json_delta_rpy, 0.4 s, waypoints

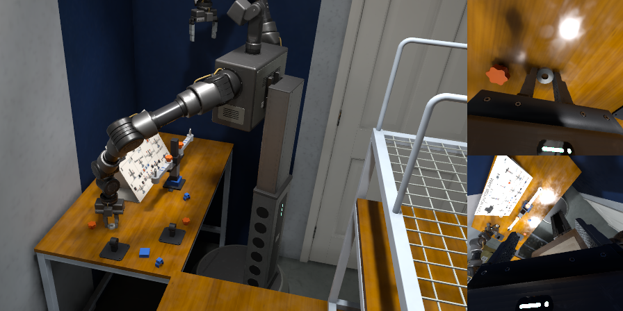R 330 -81 1481, 0 0 -100, -40 -92 0, 110. L 389 535 813, 0 0 -100, -88 -48 0, 31. Base. Camera -619 1626 2013, 35 -79 -50, -89 -44 7

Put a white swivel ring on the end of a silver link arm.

{"right": {"position": {"x": 0.2, "y": 0.4, "z": 0.0}}, "left": {"position": {"x": 1.3, "y": -2.5, "z": 45.1}, "grip": 0.00}, "base": {"forward": 0.2, "left": 0.0, "turn_left": 0.0}}
